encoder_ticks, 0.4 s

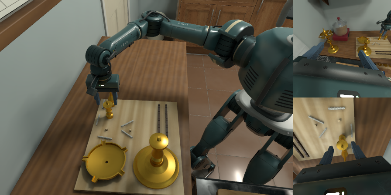R joints 102 56 -102 77 -83 91 -31, 521 -390 107, -1 -1 -100, 79 -62 0, 56. L joints 79 63 -16 131 -93 87 13, 385 219 419, 82 -44 -37, -56 -74 -37, 110. Torso joints 319. Base. Camera 740 126 667, -45 -55 -70, -79 62 1
3213,2684,892,2929,1099,3088,1692,56,2952,2765,1865,3541,995,3042,2196,110,319,0,0,2048

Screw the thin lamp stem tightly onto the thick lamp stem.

3168,2688,885,2935,1084,3037,1696,56,2952,2765,1865,3541,995,3042,2196,110,319,0,0,2048
